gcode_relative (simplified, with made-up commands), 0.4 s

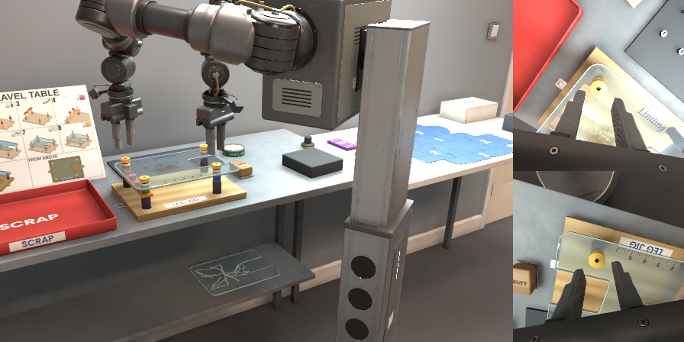R 337 53 1003, 0 0 -100, 3 100 0, 34. L 581 148 1003, 0 0 -100, -6 -100 0, 34. Base. Camera -404 1159 1453, 45 -82 -36, -87 -49 2

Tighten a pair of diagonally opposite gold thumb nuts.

T1 G91 G1 X-0.9 Y-2.8 Z-24.0 A0.0 B-0.1 C12.5 S33.7
T2 G91 G1 X1.5 Y-1.8 Z-36.9 A0.1 B0.1 C5.0 S34.3
